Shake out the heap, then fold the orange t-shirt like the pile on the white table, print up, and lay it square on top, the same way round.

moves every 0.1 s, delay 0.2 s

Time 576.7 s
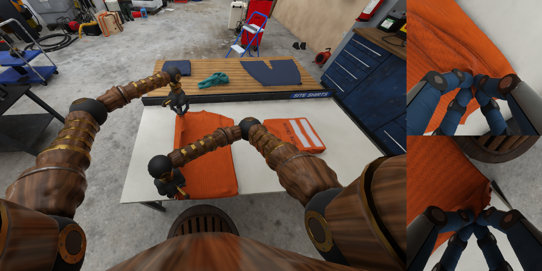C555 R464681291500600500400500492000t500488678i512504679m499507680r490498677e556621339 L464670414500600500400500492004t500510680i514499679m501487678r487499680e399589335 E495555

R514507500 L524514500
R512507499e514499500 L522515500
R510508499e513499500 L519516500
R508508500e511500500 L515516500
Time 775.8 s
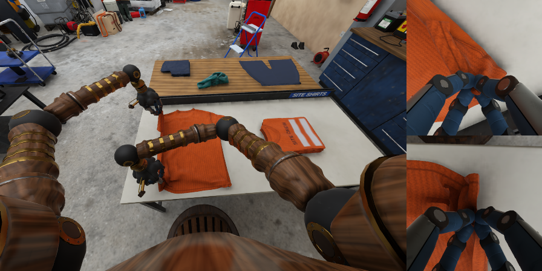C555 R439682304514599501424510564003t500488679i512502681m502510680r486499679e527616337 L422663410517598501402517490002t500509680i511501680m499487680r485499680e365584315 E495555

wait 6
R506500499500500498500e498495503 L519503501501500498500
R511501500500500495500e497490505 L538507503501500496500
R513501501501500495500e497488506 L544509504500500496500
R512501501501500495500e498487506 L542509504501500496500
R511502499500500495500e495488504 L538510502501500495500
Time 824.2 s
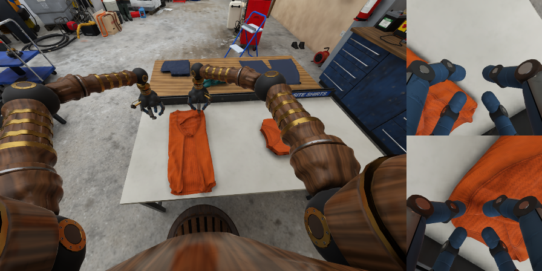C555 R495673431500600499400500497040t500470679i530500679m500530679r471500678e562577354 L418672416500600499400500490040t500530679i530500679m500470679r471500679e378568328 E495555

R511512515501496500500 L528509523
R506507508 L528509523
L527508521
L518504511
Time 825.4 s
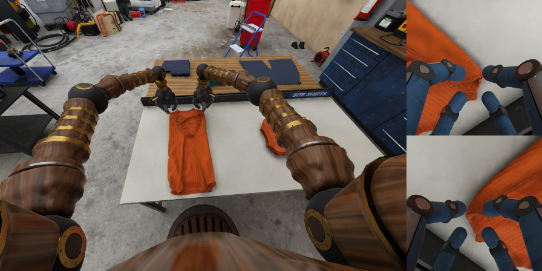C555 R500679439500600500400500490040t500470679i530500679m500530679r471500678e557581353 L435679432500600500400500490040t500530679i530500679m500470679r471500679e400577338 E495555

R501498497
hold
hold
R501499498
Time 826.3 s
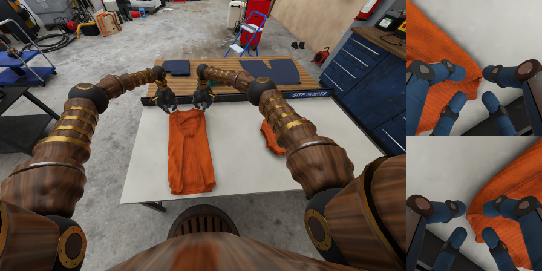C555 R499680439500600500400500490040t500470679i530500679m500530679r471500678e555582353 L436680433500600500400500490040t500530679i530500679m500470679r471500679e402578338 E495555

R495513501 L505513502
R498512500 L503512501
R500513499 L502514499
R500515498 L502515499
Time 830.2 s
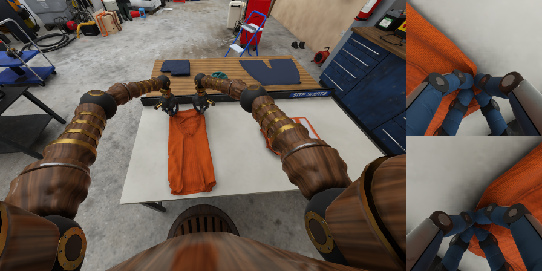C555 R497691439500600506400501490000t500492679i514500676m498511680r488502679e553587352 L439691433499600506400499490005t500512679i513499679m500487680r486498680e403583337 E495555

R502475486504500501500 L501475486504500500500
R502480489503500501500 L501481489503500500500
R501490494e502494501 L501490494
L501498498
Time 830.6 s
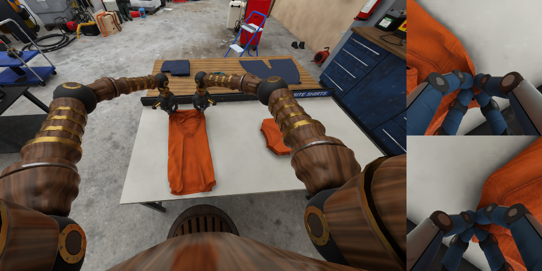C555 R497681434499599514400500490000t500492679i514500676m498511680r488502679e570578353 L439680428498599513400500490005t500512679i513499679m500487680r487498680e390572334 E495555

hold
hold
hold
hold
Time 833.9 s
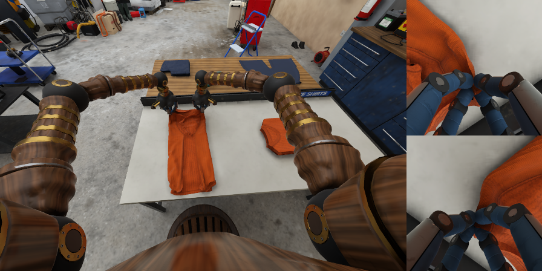C555 R497676430499599517400500490000t500492679i514500676m498511680r488502679e576572352 L440676425498599517400500490005t500512679i513499679m500487680r487498680e384566330 E495555

R503474477507500501500 L503474478506500501500
R502475478507500501500 L503475479507500500500
R503476478506500501500i466500473e517482496 L503476477507500500500e485480488
R503476477506500501500e515481495 L502476476506500501500e488479489
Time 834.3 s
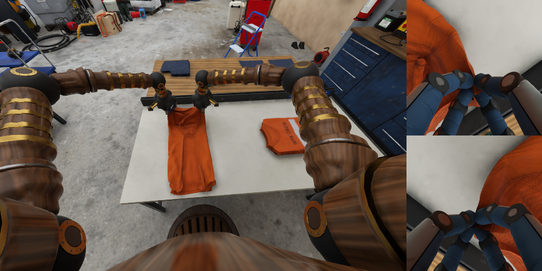C555 R498664422497596529400500490000t500492679i514500676m498511680r488502679e588563352 L440664416497596528400500490005t500512679i513499679m500487680r487498680e374555326 E495555

R503476475507500501500 L503476476507500501500e489482489
R504477475507500500500 L503477475507500500500e487484487
R503478475506500500500 L503477475507500500500
R502479474506500501500 L503478475507500501500
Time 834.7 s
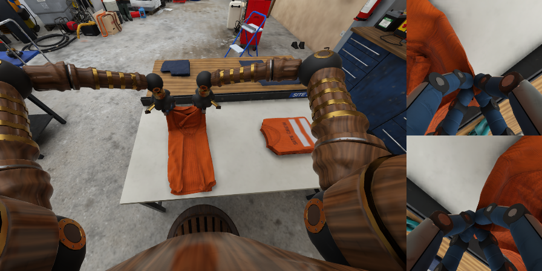C555 R499654412496592539400500491000t500492679i514500676m498511680r488502679e596554349 L441654406496592539400500490005t500512679i513499679m500487680r487498680e368545319 E495555

R503479474507500501500 L503480474506500501500
R503480474507500501500 L503480474506500501500
R504480474507500500500 L504480473507500501500e493489490
R503480473507500500500 L504480473507500501500e493488490
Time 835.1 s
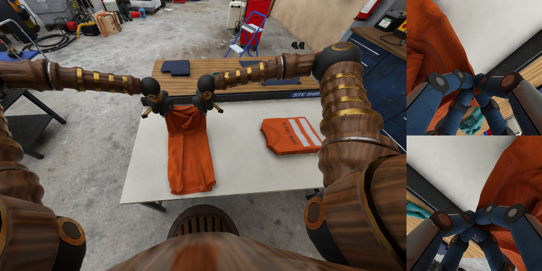C555 R500645401495587549400500490000t500492679i514500676m498511680r488502679e601549346 L442644396495587548400500490005t500512679i513499679m500487680r487498680e362539313 E495555

R503481472507500501500 L503481472507500501500e494493491
R504482472507500501500 L503482472507500501500e493495491
R504483472507500500500 L503483472507500501500e494495492
R502484473506500500500 L504484473507500501500e496496494
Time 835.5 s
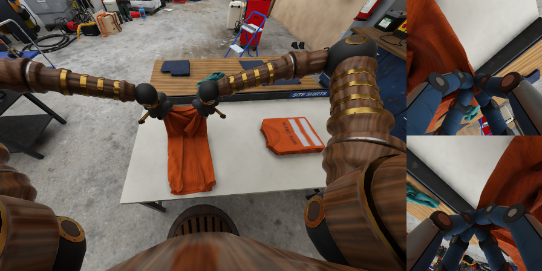C555 R502636390494581558400499490000t500492679i513500675m498511680r488502679e605544344 L444636384494581558400500490005t500512679i513499679m500487680r487498680e359535308 E495555

R501490483504500500500 L502490483e498498497
R501497494 L501497494
hold
hold
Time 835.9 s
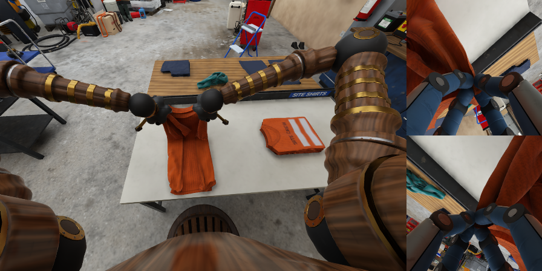C555 R502631382494576564400500490000t500492679i513500675m498511680r488502679e605542344 L444630376494577564400500490005t500512679i513499679m500487680r487498680e357533307 E495555

hold
hold
hold
L500499498
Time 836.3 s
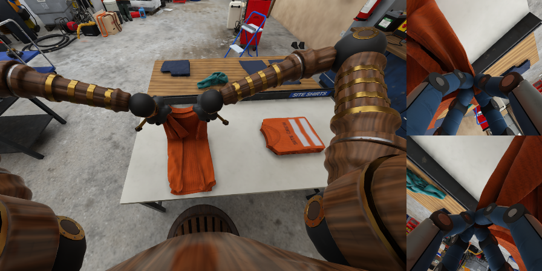C555 R502631382494577564400500490000t500492679i513500675m498511680r488502679e604542344 L444630376494577564400500490005t500512679i513499679m500487680r487498680e358533306 E495555

L500500498
hold
hold
L501499499
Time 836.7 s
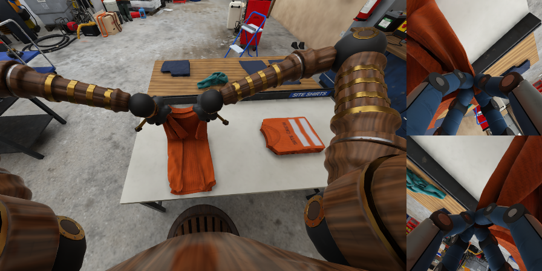C555 R502631382494577564400500490000t500492679i513500675m498511680r488502679e604542344 L444631376494577564400500490005t500512679i513499679m500487680r487498680e357533306 E495555

hold
L501499500
R500499500 B499500500
R500499501 L500499501 B498500500
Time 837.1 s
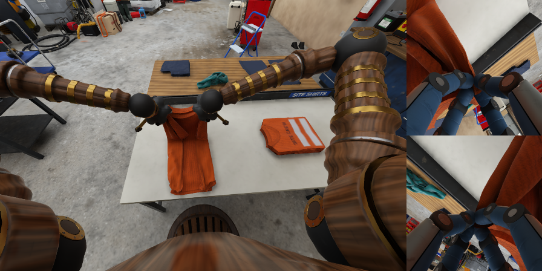C555 R502631382494577564400500490000t500492679i513500675m498511680r488502679e604542344 L444631376494577564400500490005t500512679i513499679m500487680r487498680e357533306 E495555

R501499501 L500499501 B497500500
R501499502 L501499501 B497500500
R501499503 L501499502 B496500500
R500499503 L500499504 B496500500
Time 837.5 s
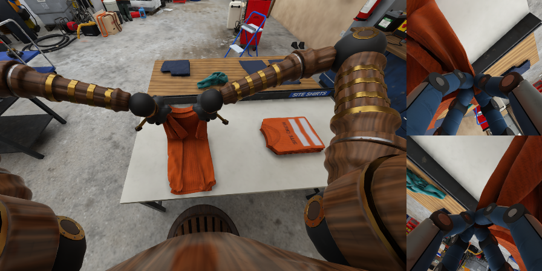C555 R502631382494577564400500490000t500492679i513500675m498511680r488502679e605542344 L444631377494577564400500490005t500512679i513499679m500487680r487498680e358533306 E495555

R500499503 L500499504 B495501500
R500499504e500498500 L500499504 B495501500
R500499505 L500499505 B494500500
R500499505 L500498505 B494500500
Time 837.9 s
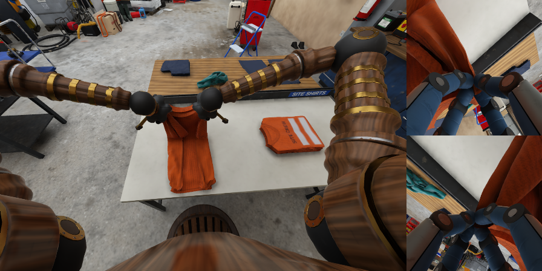C555 R502631384494577564400500490000t500492679i513500675m498511680r488502679e604542343 L444631379494577564400500490005t500512679i513499679m500487680r487498680e358534306 E495555

R501500506 L501499506 B493500500
R501499506 L501499507 B492501500
R501499507 L501499507 B492501500
R500499508 L500499507e504500504 B492501500
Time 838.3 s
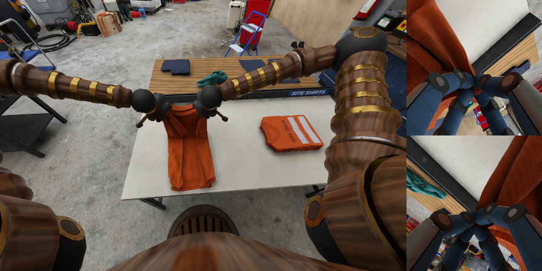C555 R502631388494577564400500490000t500492679i513500675m498511680r488502679e604541343 L444631382494577564400500490005t500512679i513499679m500487680r487498680e358534307 E495555

R500499508 L500499508e504500504 B491500500
R500499508 L500499509e503501504 B490500500
R501499509 L501499509e503502504 B489500500
R501499510 L501499509e502503504 B489501500
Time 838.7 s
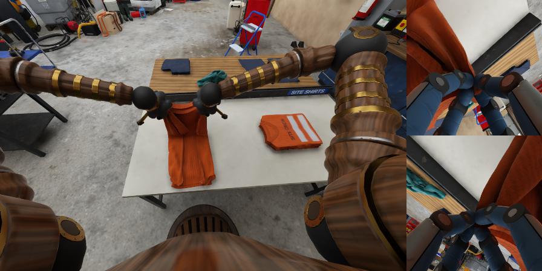C555 R502631391494577564400500490000t500492679i513500675m498511680r488502679e605542343 L444631386494577564400500490005t500512679i513499679m500487680r487498680e360533308 E495555

R500499510 L500499510e502504504 B489501500
R499499511 L499498511501500500500e505501505 B489501500
R500500511 L499499512e504502505 B488501500
R501499511 L500499511 B487501500
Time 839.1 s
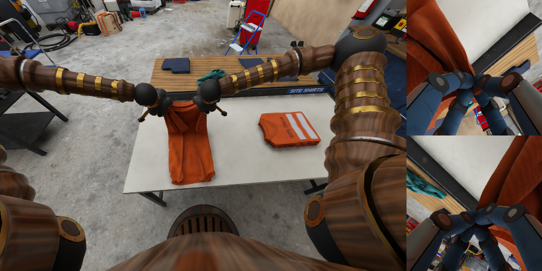C555 R502631396494577564400500490000t500492679i513500675m498511680r488502679e604542344 L444631390494577564400500490005t500512679i513499679m500487680r487498680e360534310 E495555

R500498512 L501499511 B487500500
R500498512 L501498512 B487500500
R501499513 L501498513 B486501500
R500500513e498500501 L500499513 B486501499
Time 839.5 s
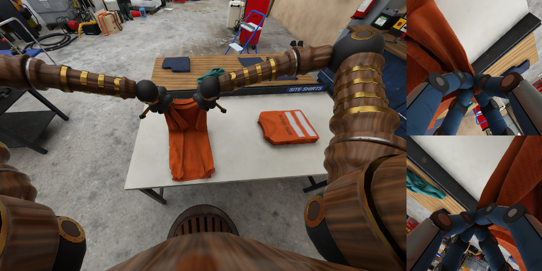C555 R502631402494577564400500490000t500492679i513500675m498511680r488502679e604543344 L444631397494577564400500490005t500512679i513499679m500487680r487498680e362535311 E495555

R499499513 L499499513 B486501499
R500498514 L499499514 B485501500
R501499514 L500499515e506502507 B484501501
R500499514 L500499514e508501508 B484501500
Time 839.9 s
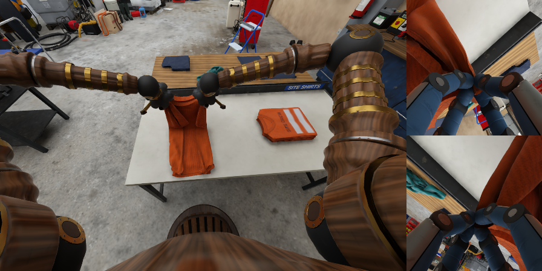C555 R502631409494577564400500490000t500492679i513500675m498511680r488502679e602542344 L444630403494577564400500490005t500512679i513499679m500487680r487498680e363536312 E495555

R500498514 L500498514 B485501500
R501499515 L500498515 B484501500
R500500516 L500499515 B484501500
R499499515 L500499515 B484501500
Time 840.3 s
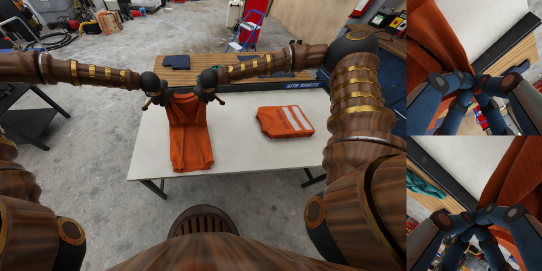C555 R502631416494577564400500490000t500492679i513500675m498511680r488502679e601543345 L443631410494577564400500490005t500512679i513499679m500487680r487498680e366536314 E495555

R499498515 L500498515 B484501500
R500499515e494502503 L500499516e509503508 B483501500
R501499516e493502503 L500499516 B483501500
R501498516e494504503 L500498516 B483501500
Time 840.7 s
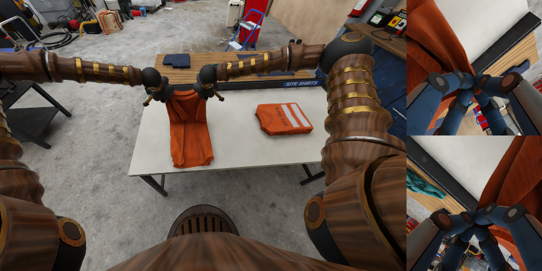C555 R501631423494577564400500490000t500492679i513500675m498511680r488502679e599544345 L443631417494577564400500490005t500512679i513499679m500487680r487498680e368537317 E495555

R500499516e494504503 L501499516 B482501500
R499499516 L500499516 B482501500
R500499516 L499499516 B483501500
R500499516 L500498516 B483501500
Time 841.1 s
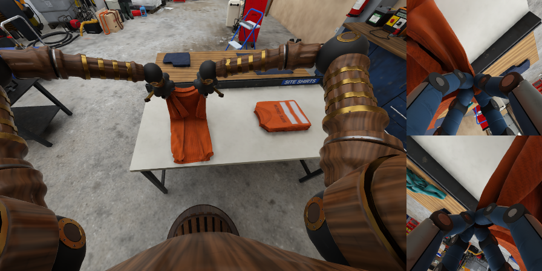C555 R501631430494577564400500490000t500492679i513500675m498511680r488502679e598545347 L443631424494577564400500490005t500512679i513499679m500487680r487498680e371538320 E495555

R500499517 L500499516 B482501499
R500498517 L500499516 B482501500
R500498516 L500498516e511505509 B483501500
R500499516 L500498516 B483501500
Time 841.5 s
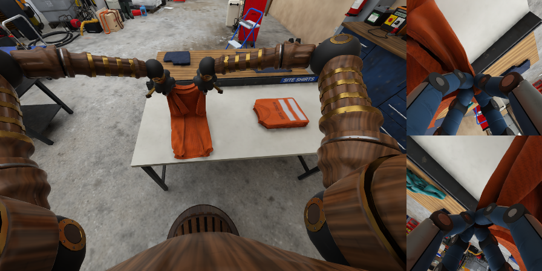C555 R501631439494577564400500490000t500492679i513500675m498511680r488502679e595547347 L443631433494577564400500490005t500512679i513499679m500487680r487498680e374540322 E495555

R500499516e489504504 L500499517 B483501500
R500499516e489504504 L500499516 B483501500
R500498516e489506504 L500498515 B483501500
R500499516e489507504 L499499515 B482501500
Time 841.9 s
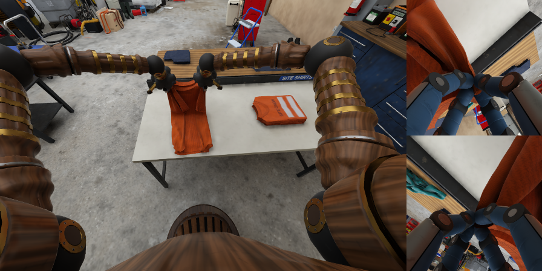C555 R501631446494577564400500490000t500492679i513500675m498511680r488502679e591548349 L443631441494577564400500490005t500512679i513499679m500487680r487498680e378541325 E495555

R500499515 L500499516 B483501500
R500498515 L500498516 B483501500
R500498516 L500498516 B483501500
R500499516 L500499515 B484501500
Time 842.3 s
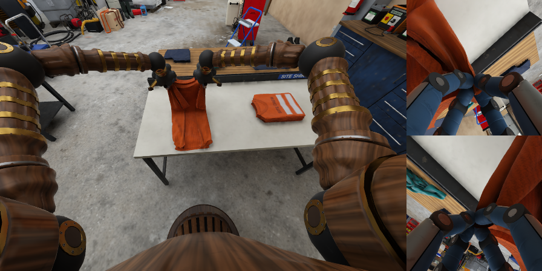C555 R501631453494577564400500490000t500492679i513500675m498511680r488502679e588549350 L442631447494577564400500490005t500512679i513499679m500487680r487498680e381543328 E495555

R500499514 L500498514 B484501500
R500499514 L499499515e515508510 B484500500
R500499514e486506504 L500499514e515508509 B484500500
R501498514 L501497514e515507509 B485501500
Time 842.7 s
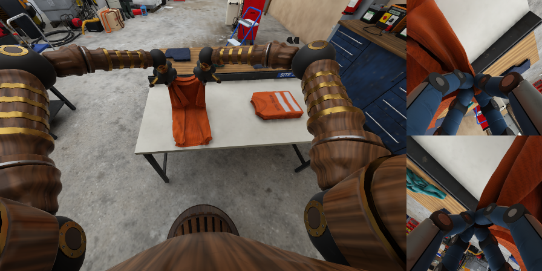C555 R500631461494577563400500490000t500492679i513500675m498511680r488502679e584552351 L442631455494577564400500490005t500512679i513499679m500487680r487498680e386546330 E495555

R500498514 L500498514 B485501499
R499498513 L500499513 B485501499
R500499513 L500499513 B485501500
R500499513 L500498512 B486501501
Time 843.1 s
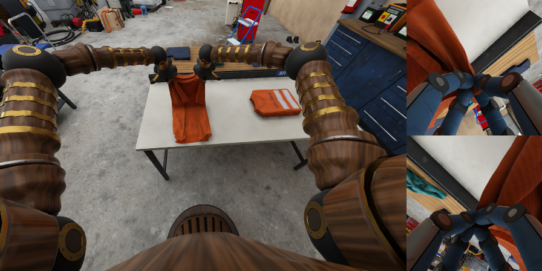C555 R500631468494577564400500490000t500492679i513500675m498511680r488502679e579554352 L442631463494577564400500490005t500512679i513499679m500487680r487498680e390548333 E495555

R499499512 L500499512 B487501500
R500498512 L499499512 B487501500
R501498512 L500499512 B487501500
R500498511 L500498511 B487500500
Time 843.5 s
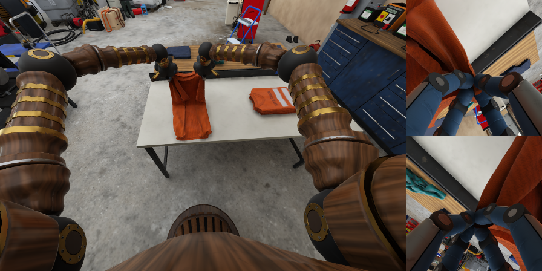C555 R500631474494577564400500490000t500492679i513500675m498511680r488502679e574556353 L442631469494577564400500490005t500512679i513499679m500487680r487498680e395551335 E495555

R500498510 L500498510 B488500500
R500499509e481507502 L501498510 B488501500
R500499509 L501498510 B489501500
R500499509 L499499509 B489501500
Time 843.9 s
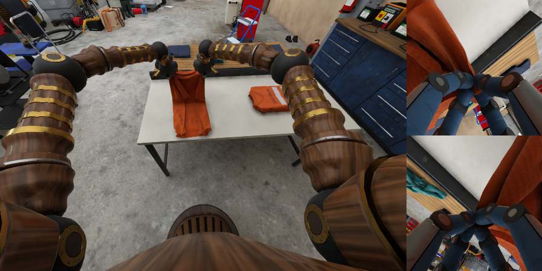C555 R500631480494577564400500490000t500492679i513500675m498511680r488502679e569558354 L442631474494577564400500490005t500512679i513499679m500487680r487498680e399554337 E495555

R500499509 L500500508 B490500500
R500498508 L500499508 B490500500
R501498507 L500498507 B491501500
R500499506 L501498506 B491501500
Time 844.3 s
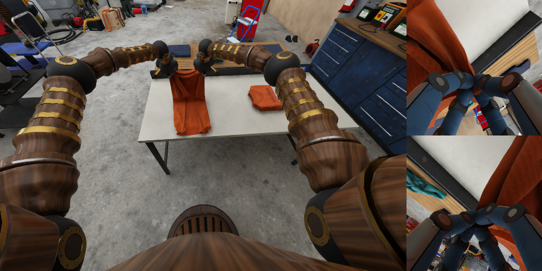C555 R500632485494577564400500490000t500492679i513500675m498511680r488502679e564561354 L442632479494577564400500490005t500512679i513499679m500487680r487498680e404557339 E495555

R500498506 L500498506 B492500499
R500498506 L500499506 B493500500
R501499505 L501498505 B493501500
R500499504 L500499505 B493501500
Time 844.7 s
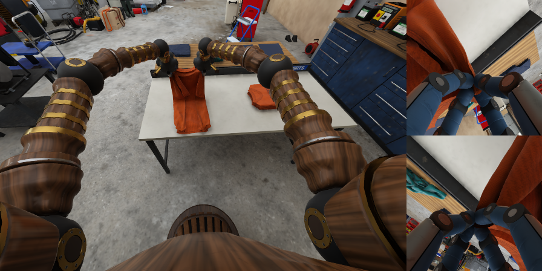C555 R500632489494577564400500490000t500492679i513500675m498511680r488502679e559563355 L441631483494577564400500490005t500512679i513499679m500487680r487498680e408559341 E495555

R501498503 L499498503 B494500500
R500498502 L501498502 B495500500
R501499502 L501498503 B495500500
R501499501 L501499502 B496500500
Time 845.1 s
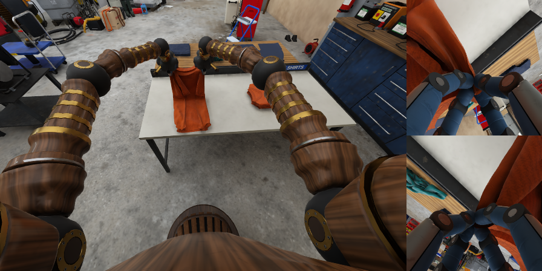C555 R500632491494577564400500490000t500492679i513500675m498511680r488502679e555564355 L441631485494577564400500490005t500512679i513499679m500487680r487498680e411561342 E495555

R500498500 L500499501 B497500500
R500498500 L501498500 B497501500
L501498500
R501497498 B498500500
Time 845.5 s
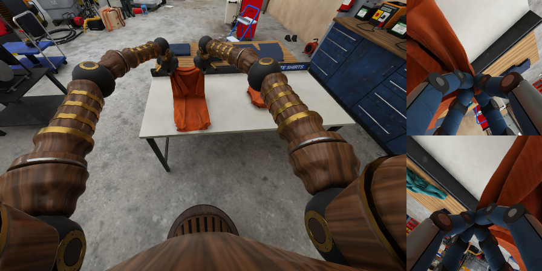C555 R499632493494577564400500490000t500492679i513500675m498511680r488502679e552565354 L441631487494577564400500490005t500512679i513499679m500487680r487498680e414562342 E495555

R501497498 L500498498
hold
L501498498
hold
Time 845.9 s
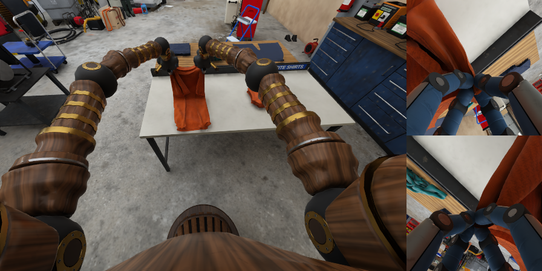C555 R500632494494577564400500490000t500492679i513500675m498511680r488502679e551566355 L441631488494577564400500490005t500512679i513499679m500487680r487498680e415562343 E495555

hold
hold
hold
hold
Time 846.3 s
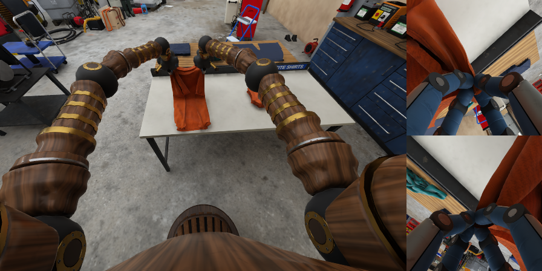C555 R499632494494577564400500490000t500492679i513499675m498511680r488502679e551566354 L441631488494577564400500490005t500512679i513499679m500487680r487498680e415562343 E495555

hold
R501499496 L500499497
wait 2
L501498497
hold
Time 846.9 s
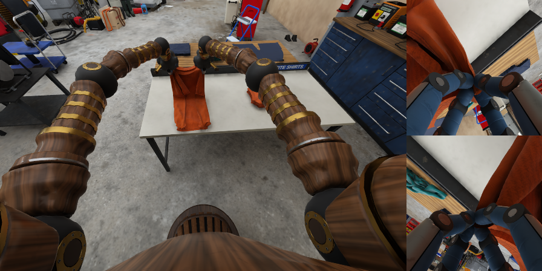C555 R499632494494577564400500490000t500492679i513499675m498511680r488502679e551566355 L441631488494577564400500490005t500512679i513499679m500487680r487498680e415562343 E495555

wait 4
R502498488501500500500 L502498488501500500500
R504498479502500500500 L504499479502500500500
R506498475502500500500 L504498475502500500500
R505499471502499501500 L505499471502500500500
R506500468503499501500e534492497 L505501467503500500500e475491491
